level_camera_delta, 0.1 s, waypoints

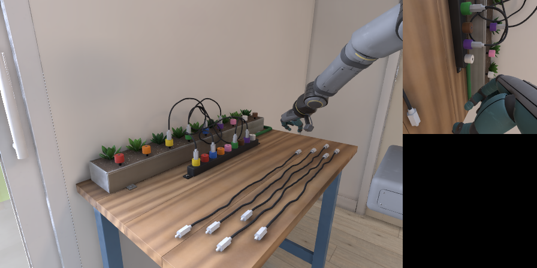R 339 251 850, 49 73 48, -73 3 69, 13, tips 13 21 104, 13 58 105, 6 36 62. Base. Camera 354, 0 30 95, 100 1 0

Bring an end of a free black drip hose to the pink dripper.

R524565503503499497499t500500500i500500500m500500500 B500500500
